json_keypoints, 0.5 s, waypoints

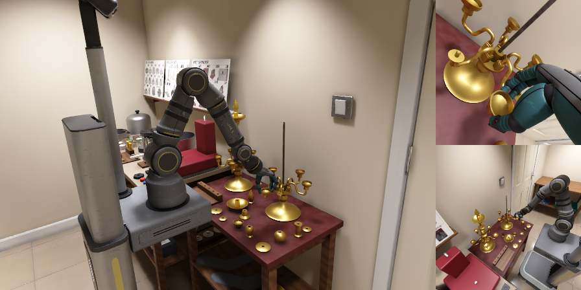R 452 -62 163, 2 1 -100, 97 -25 1, 36, tips 12 14 105, 20 62 105, 5 63 105. Base. Camera -271 -860 704, 51 80 -31, 83 -55 -6
{"arm": {"points": [450.2, -63.1, 283.0, 424.9, -54.5, 162.7, 479.2, -68.5, 163.3], "thumb": [12.0, 14.0, 104.6], "index": [20.4, 62.3, 105.4], "middle": [5.1, 63.0, 105.4]}, "base": [0.0, 0.0, 0.000]}

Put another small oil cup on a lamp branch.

{"arm": {"points": [486.8, -100.5, 314.4, 471.1, -92.4, 193.9, 511.2, -102.8, 195.2], "thumb": [12.8, 28.0, 102.5], "index": [19.0, 56.2, 104.2], "middle": [4.8, 55.3, 103.4]}}
